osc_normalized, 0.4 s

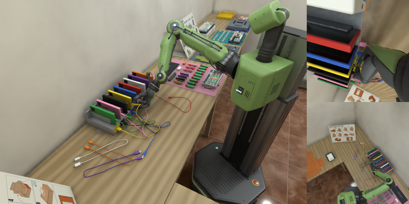R 552 -360 88, 100 7 -4, -4 2 -100, 2, tips 18 33 107, 18 56 109, 7 45 62, -10 43 55. Base. Camera 896 421 789, -40 -66 -63, -84 54 -2

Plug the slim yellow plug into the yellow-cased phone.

[0.000, -0.004, -0.002, 0.024, 0.002, -0.012, 0.99, 0.000, 0.000, 0.000, 0.000, 0.000, 0.000, 0.000, 0.000, 0.000, 0.000, 0.000, 0.000, 0.000, 0.000, 0.000]
